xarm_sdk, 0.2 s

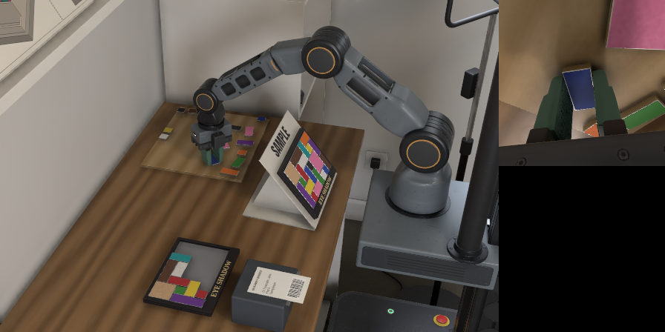R 604 -59 24, 0 0 -100, -71 -70 0, 22. Base. Camera 110 1479 1111, 20 -80 -57, -97 -25 1
arm.set_servo_cartesian([604.1, -59.4, 23.7, 180.0, -0.1, -45.4])
arm.set_gripper_position(202)
base.move(0.0, 0.0, 0.0)

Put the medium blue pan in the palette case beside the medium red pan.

arm.set_servo_cartesian([603.0, -55.0, 33.6, 180.0, -0.1, -44.7])
arm.set_gripper_position(3)
